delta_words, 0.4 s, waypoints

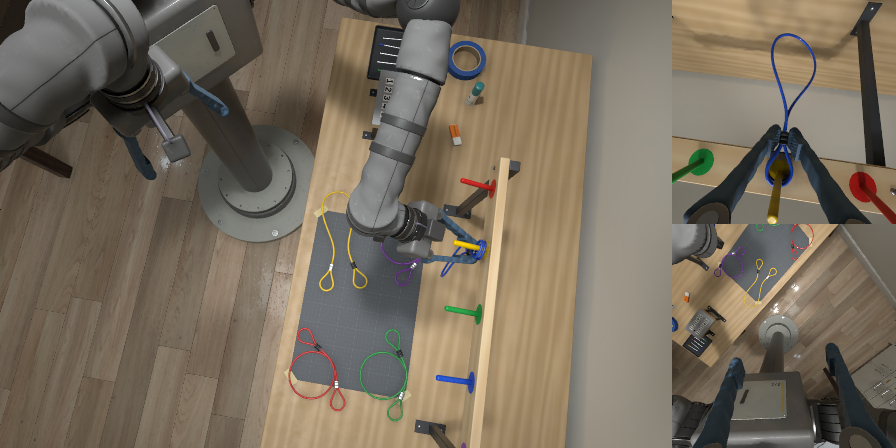R -227 622 250, 0 100 0, -72 0 -69, 124. L 259 889 118, 81 54 -22, 26 0 96, 12. Camera 1208, 0 98 19, 100 0 0

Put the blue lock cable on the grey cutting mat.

R right 0 L left 83 up 37 away 12 tipleft 2 close 11
